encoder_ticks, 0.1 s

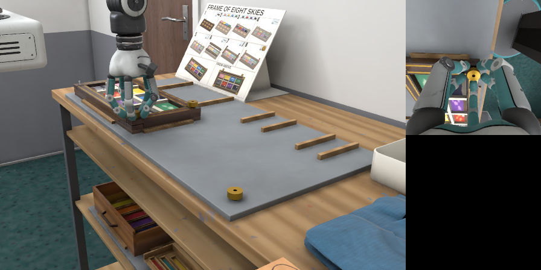R joints -7 27 140 0 13 -121, 382 39 63, 0 0 -100, -61 79 0, 32, tips 0 -25 146, 23 -8 146, 14 19 147, -14 19 146, -23 -7 146. Torso joints 776. Base. Camera -13 -855 369, 51 78 -36, 83 -55 0
1972,2352,3645,2049,2192,670,32,0,-25,146,23,-8,146,14,19,147,-14,19,146,-23,-7,146,776,0,0,2048

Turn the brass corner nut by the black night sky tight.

1972,2352,3644,2050,2193,372,29,0,-22,146,20,-7,146,11,16,147,-12,17,146,-20,-6,146,776,0,0,2048
